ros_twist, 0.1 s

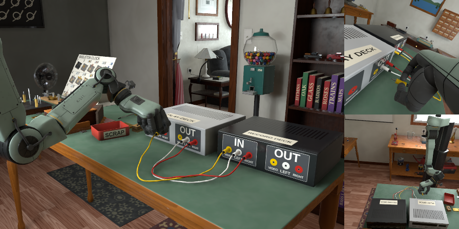R 485 306 65, 33 8 -94, 79 -57 23, 0, tips 23 42 128, 25 66 130, 8 54 76, -14 52 67. Base. Camera 566 -686 405, -4 97 -26, 100 3 -1

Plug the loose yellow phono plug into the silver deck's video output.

twist: {linear: {x: 0.104, y: 0.052, z: -0.048}, angular: {x: -0.13, y: -0.24, z: -0.60}}
gripper: {position: 0.000}
thumb: {thumb_x: 0.000, thumb_y: 0.000, thumb_z: 0.000}
index: {index_x: 0.000, index_y: 0.000, index_z: 0.000}
middle: {middle_x: 0.000, middle_y: 0.000, middle_z: 0.000}
ring: {ring_x: 0.000, ring_y: 0.000, ring_z: 0.000}
cmd_vel: {linear: {x: 0.000, y: 0.000}, angular: {z: 0.00}}
